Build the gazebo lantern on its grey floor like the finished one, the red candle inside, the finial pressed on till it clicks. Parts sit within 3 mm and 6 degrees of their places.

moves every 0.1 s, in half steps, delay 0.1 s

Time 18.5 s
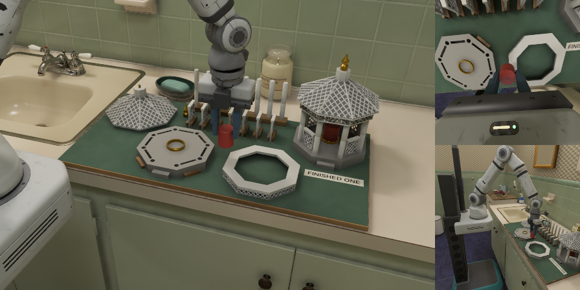C534 R501628453501600500596499472035e452494424

R396506537
R412512533
R435518524
R463520512
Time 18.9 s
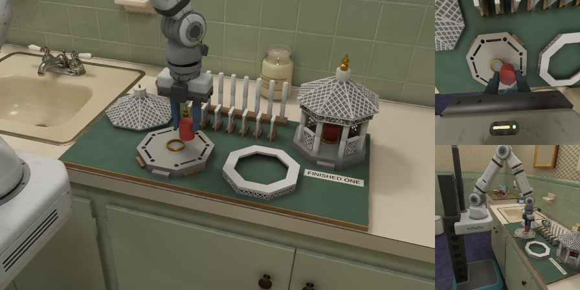C534 R481630460500600500596500472035e444492428

R486514503
R499506502
R502502501
hold
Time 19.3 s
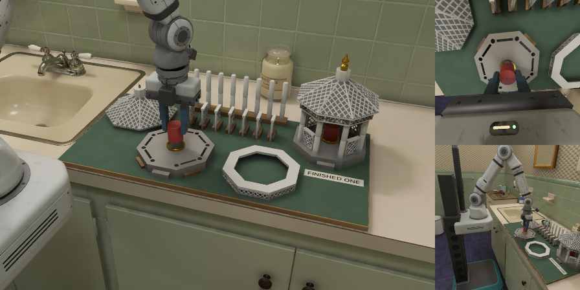C534 R478632461500600500596500471035e444493429

hold
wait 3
R498506499
R498514499
R498516499
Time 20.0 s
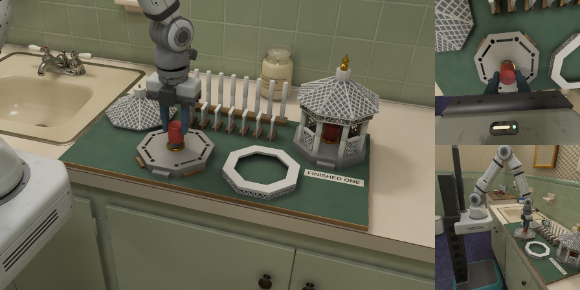C534 R478633461500600500596500471035e445493430

R499514497
R501514498
R500514500
hold
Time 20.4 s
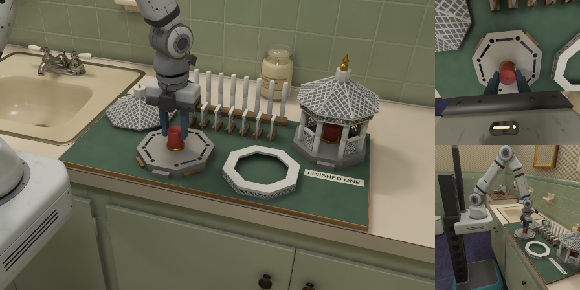C534 R478636461500600500596500471035e447495432

hold
hold
R500502500500500500514
hold
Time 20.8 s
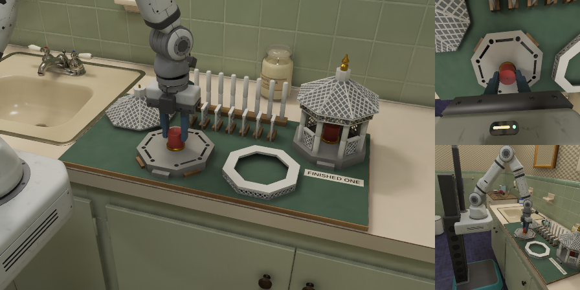C534 R478637461500600500596500472036e447495432

hold
hold
R500494500
R500482500
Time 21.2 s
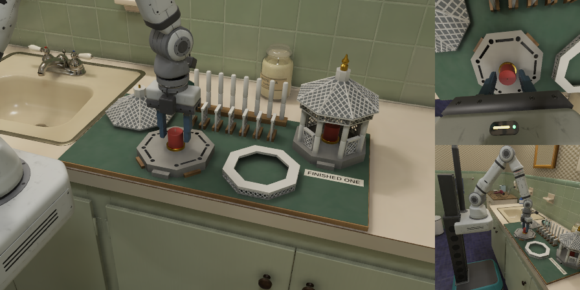C534 R478637461500600500596500472049e447495432

R500470500
R498464499
R503464510
R507468531
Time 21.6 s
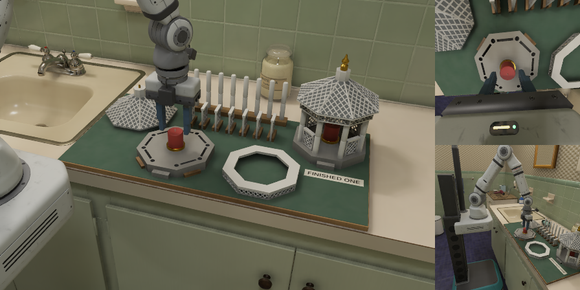C534 R478631461500600500596500471049e444492429

R514476559500500500475
R518486588
R521494607
R523500612500498500500
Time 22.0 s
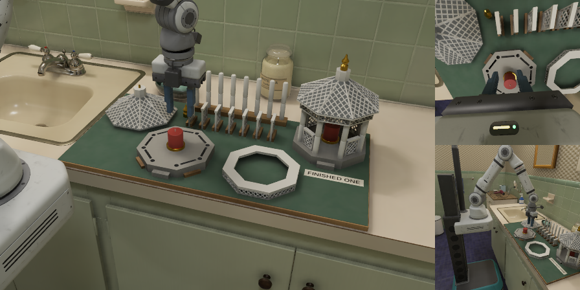C534 R482627478500600500596500471031e443495435

R523506603
R518514586
R513518561
R506518530
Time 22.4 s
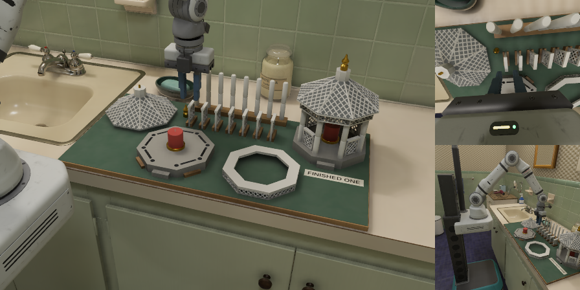C534 R485629496500600499596500472024e446503446

R502512507500500500500
hold
hold
hold
hold
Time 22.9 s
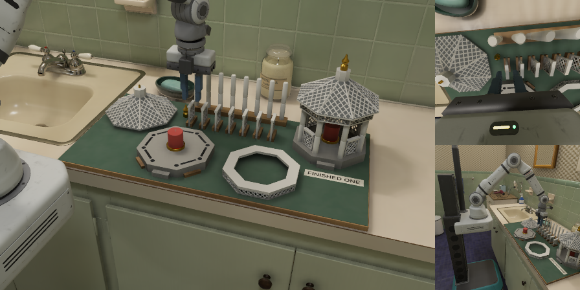C534 R486631497500600499596500472024e446504447

hold
R498512499
R496526499
R498536499
R500534500500500500483
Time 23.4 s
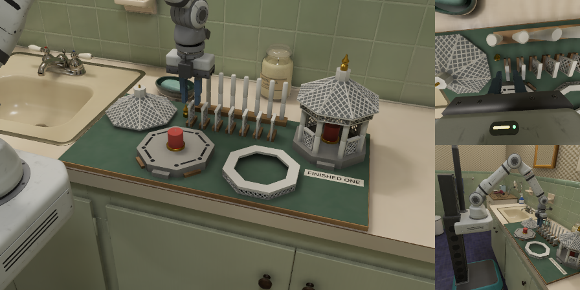C534 R485635497500600499596500472024e448506449

R501522498
R500508500
hold
R500500500
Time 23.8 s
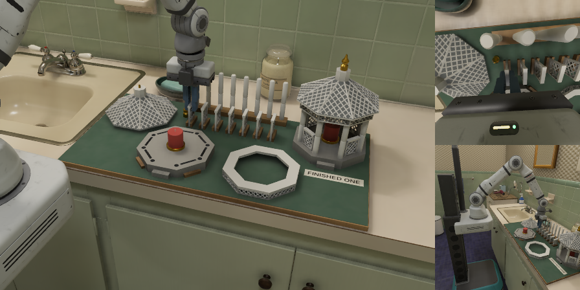C534 R485638497500600499596500472008e449508450

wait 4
R500484500
R499466497
R495444492500496500500
R490432481500490500500
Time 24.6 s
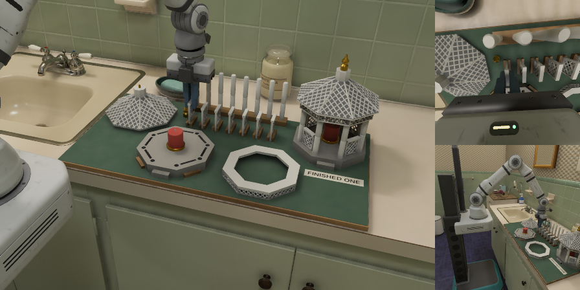C534 R485634497500600499596500473008e447504447

R478432457500478500500
R465442431500466500500
R455460412500456500500
R450478406500452500500
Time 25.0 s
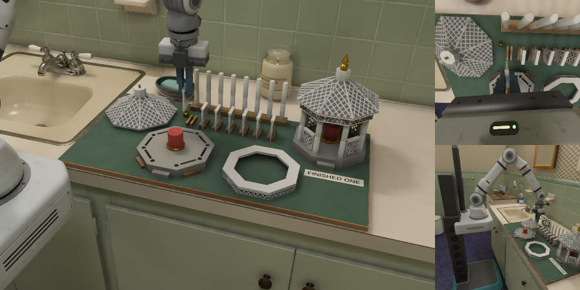C534 R481622489500600500599500487008e441496439

R449496403499450502500
R450508402499448502500
R449522403500450500500
R453532411498454499500
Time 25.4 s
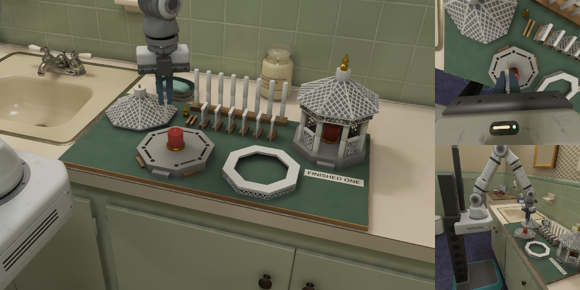C534 R469621466499600500596500527008e433486424

R466540433498466499500
R480542458500478500500
R491532479500490500500
R497518492
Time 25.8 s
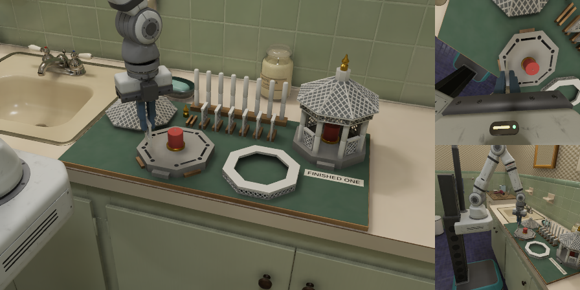C534 R463629454500600500588500547008e435486424

hold
R500502500
hold
hold
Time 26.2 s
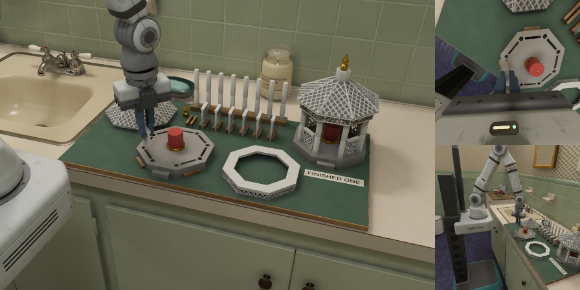C534 R463630453500600500588500548008e436487425

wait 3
R501506498
R501512498
R501516498
R500514500
R498514499
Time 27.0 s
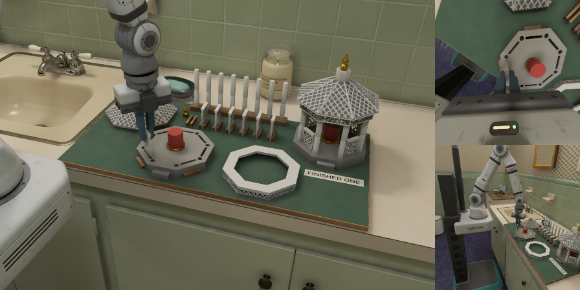C534 R463633453500600500588500548008e438488427

R500518500500498500500
R500520500
R500518500
hold
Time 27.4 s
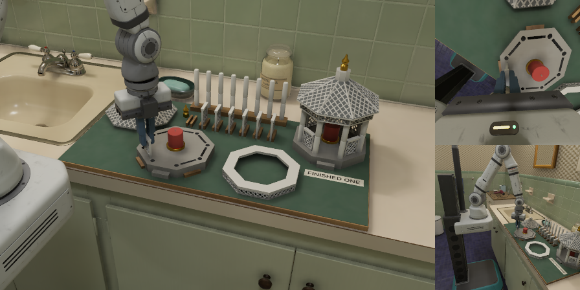C534 R463636453500600500588500548008e440491429

R500504500
hold
hold
R500504500500500500516
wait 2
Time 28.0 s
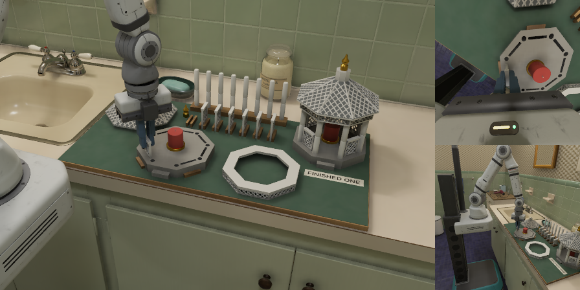C534 R463637453500600500588500548014e441491430

hold
hold
hold
R500488500
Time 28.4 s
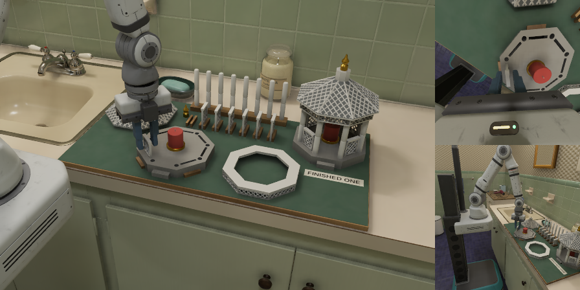C534 R463637453500600500588500548024e441491430

R500468500
R503448503500504500500
R510438512500508500500
R524440533500518500500
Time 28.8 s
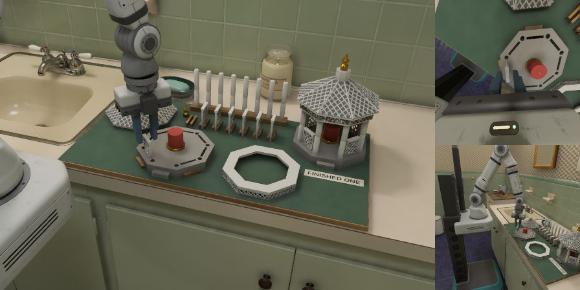C534 R463630453500600500588500547024e435486424

R542450557499530502500
R555466575499540502500
R562482584500544500500
R564496585500546500500
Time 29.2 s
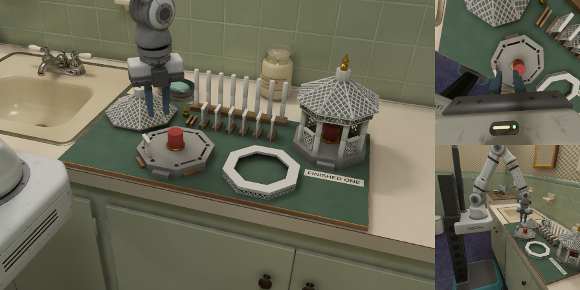C534 R472621466499600500597501526024e436488427

R566508585500546500500
R566518585500546500500
R564524585500546500500
R555530575500540500500
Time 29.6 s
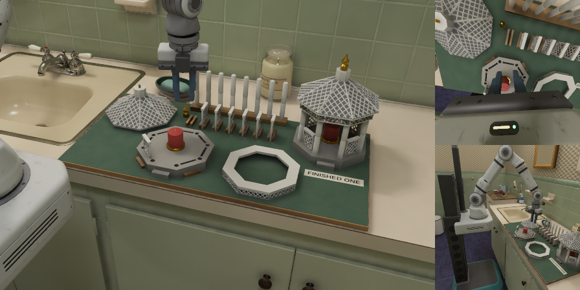C534 R486623484499600499600501492024e445497438

R544536558501530498500
R527534536501520498500
R511524515
R503514503
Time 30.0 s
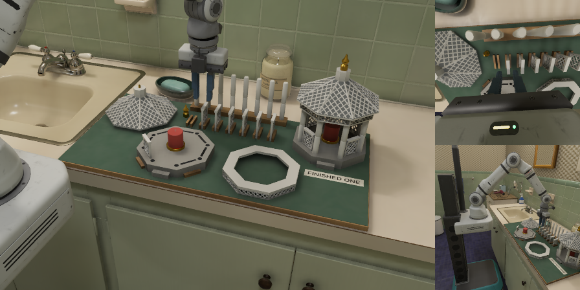C534 R493629494499600499596500474024e450505444

hold
hold
hold
hold
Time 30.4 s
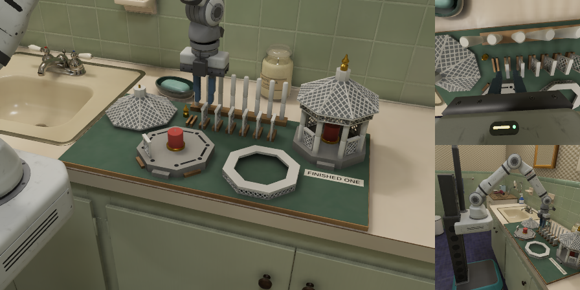C534 R494631494500600499596500473024e451506445

hold
R500516500500502500500
R500530500
R500536500
R502530501502500501483
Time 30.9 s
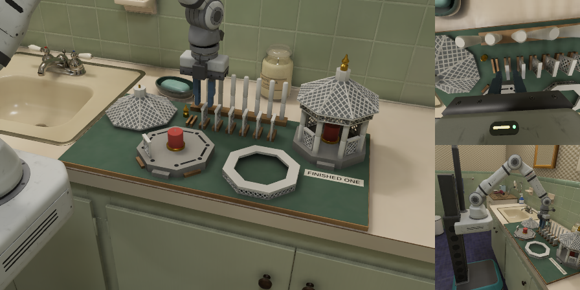C534 R494635494500600499596500472024e452508447

R500520500
hold
hold
R500500500
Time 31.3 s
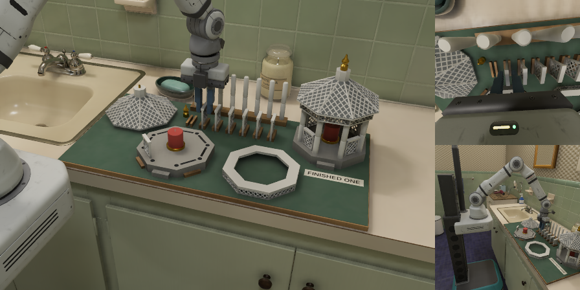C534 R494638495499600500596501472009e453510448

hold
hold
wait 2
R500484500
R498468499
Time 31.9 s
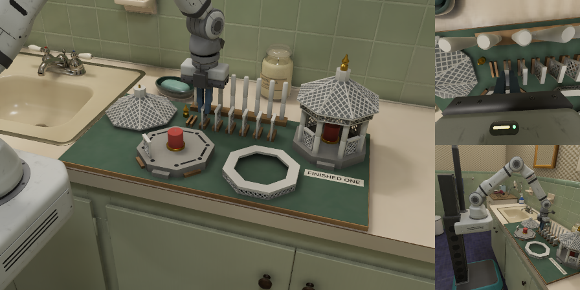C534 R494637495499600500596501472008e453509448

R490452492
R477448481
R456452459
R433462440
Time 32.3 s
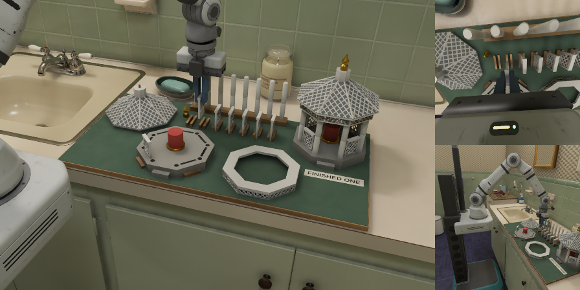C534 R489628491499600500596501472008e447501442

R418476428
R415488425
R415500425
R418510428
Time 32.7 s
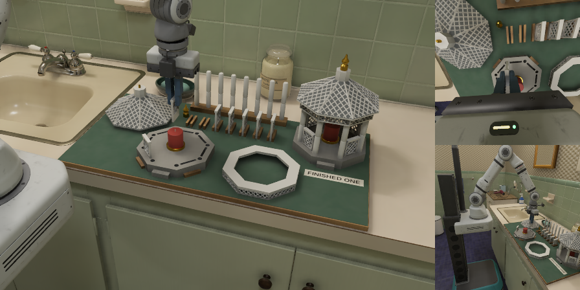C534 R472625475500600500596500472008e437491432

R432522442
R454530459
R476526480
R492516493
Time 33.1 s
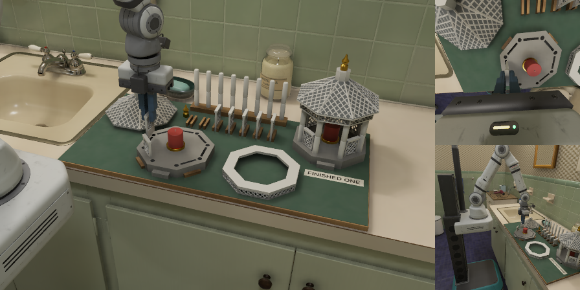C534 R462629466499600500596500472008e434489430

R498506499
R500502500
hold
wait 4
R499504502
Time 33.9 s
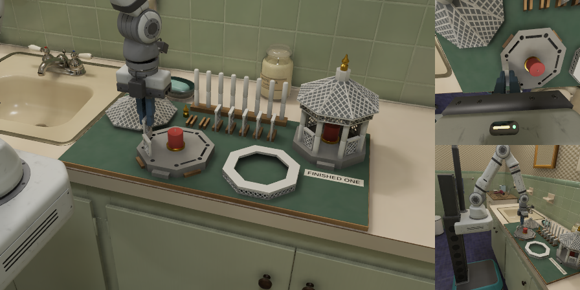C534 R462630466499600500596501472008e435489432

R501510503
R501514503
R500514500
R498514499
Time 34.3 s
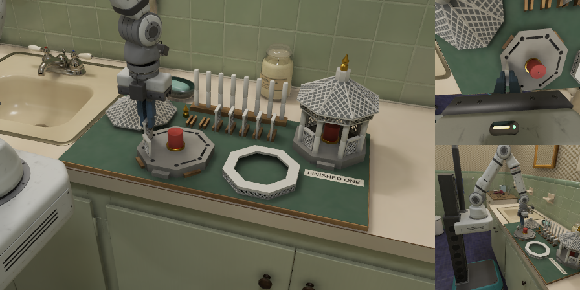C534 R462633466499600500596501472008e436490433

R500516500
R500520500
R500518500
R500510500
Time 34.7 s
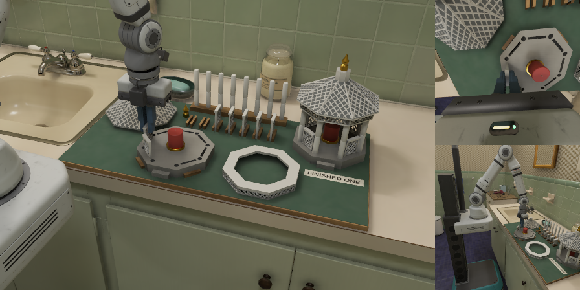C534 R462637466499600500596501472008e438493436

hold
hold
R500502500498500499516
hold
hold
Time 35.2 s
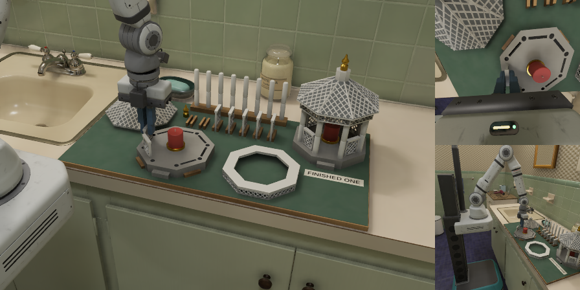C534 R462637466499600499596500472009e438493436

hold
hold
R500500500
R500490500
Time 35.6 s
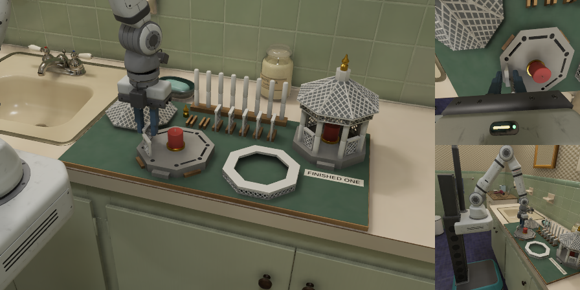C534 R462637466499600499596500472024e438493436

R500470500
R506452502
R516444508
R534448522
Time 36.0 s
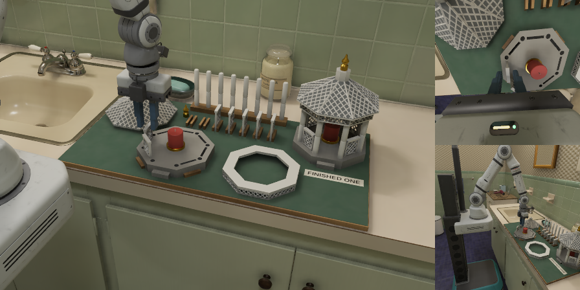C534 R462630467500600499596500472024e435489431

R557458537
R575472546
R585486552
R586496555
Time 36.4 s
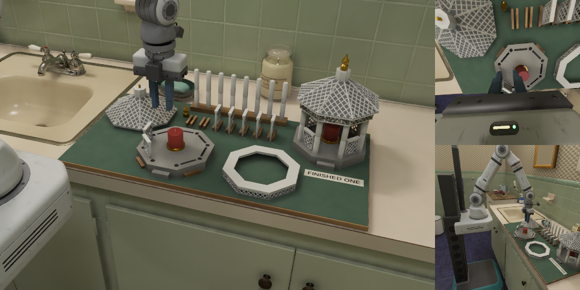C534 R472623473499600499596500472024e437490431

R586504555
R585512552
R583520551
R571526544
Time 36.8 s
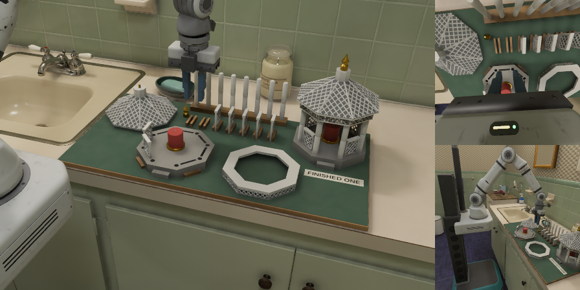C534 R492624486499600499596500472024e449501439

R554530533
R533528519503498499500
R514522508
R504512501
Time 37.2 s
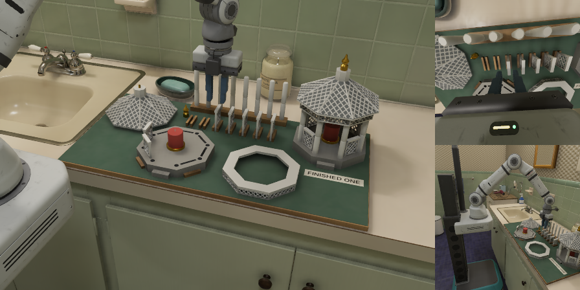C534 R502630492499600499596501473024e455508444

hold
hold
hold
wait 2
R500516500500502500500
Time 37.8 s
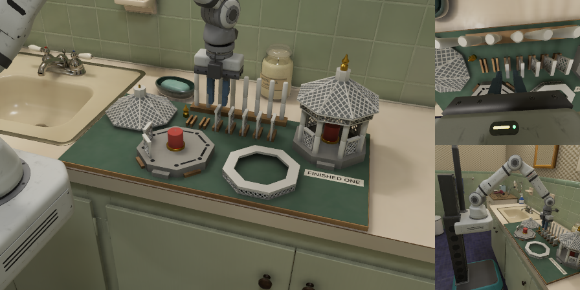C534 R502631492500600500596500473024e455508444

R500530500
R500536500
R500528500500502500483
R498518499
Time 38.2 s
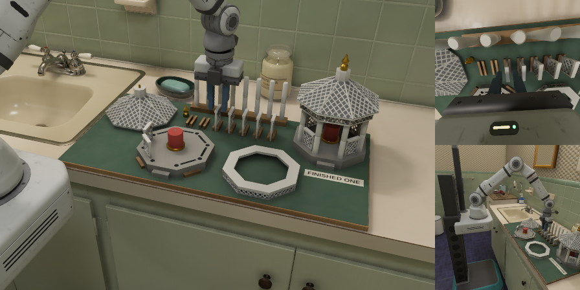C534 R502636492499600500596500472024e457511446

R500508500
hold
hold
hold
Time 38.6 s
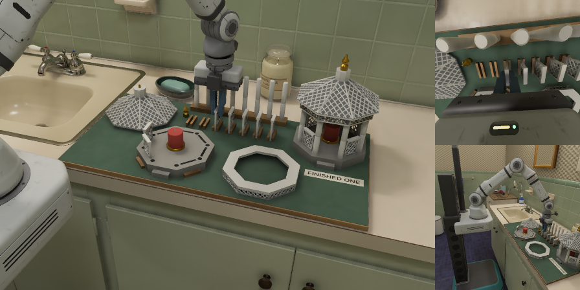C534 R502638492499600500596500471008e458512446

hold
R500484500
R498468499
R493458497500504500500
R480460490500512500500
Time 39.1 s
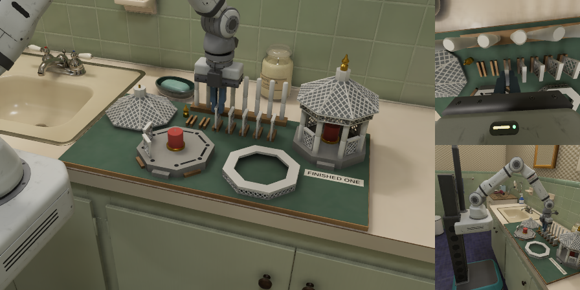C534 R502634492500600500596500471008e456509444

R457464479500530500500
R433472468500546500500
R416480461500556500500
R411490457498562499500
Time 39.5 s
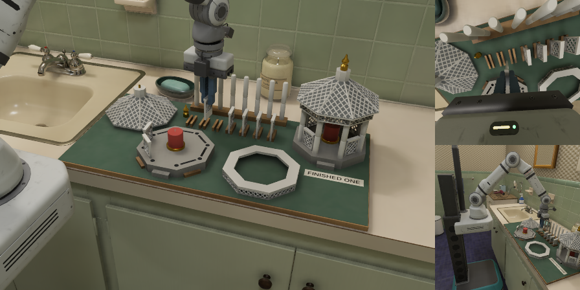C534 R492627487500600500586500449008e447500439

R410498457497562501500
R415506459499558502500
R435512469500546500500
R457516479500532500500
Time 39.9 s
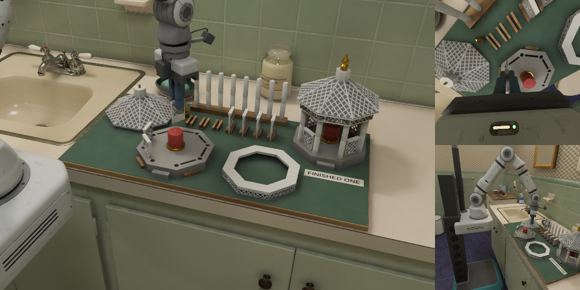C534 R474627478500600499557499418008e439493436

R478516490499516502500
R493512497
hold
R500502500
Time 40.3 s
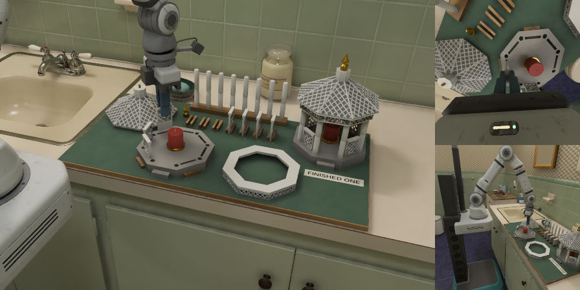C534 R470630476499600499548499412008e439494437

hold
hold
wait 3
R499506502
R497510501
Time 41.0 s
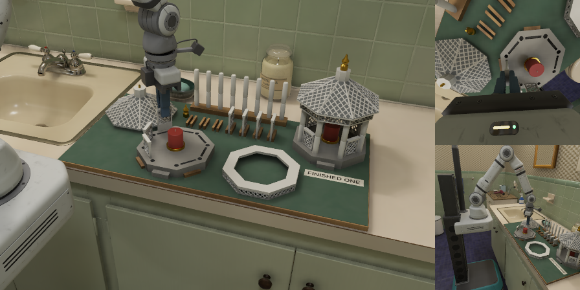C534 R470631476499600499548499412008e439494437

R497512501
R498512499
R500516500
R500518500
